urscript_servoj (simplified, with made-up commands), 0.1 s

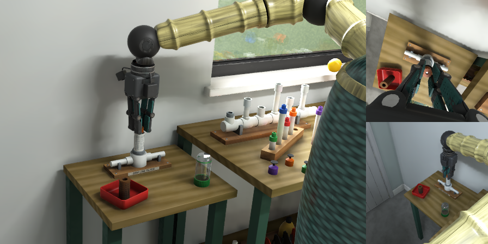R joints 112 22 65 93 -70 -73 -117, 778 8 132, 1 0 -100, -1 -100 0, 18. Torso joints 404. Camera -259 755 646, 70 -61 -36, -63 -77 7
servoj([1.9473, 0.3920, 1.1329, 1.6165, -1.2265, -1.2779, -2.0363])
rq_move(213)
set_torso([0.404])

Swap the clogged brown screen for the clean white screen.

servoj([1.9821, 0.3758, 1.0835, 1.6160, -1.1897, -1.2443, -1.6038])
rq_move(227)
set_torso([0.403])
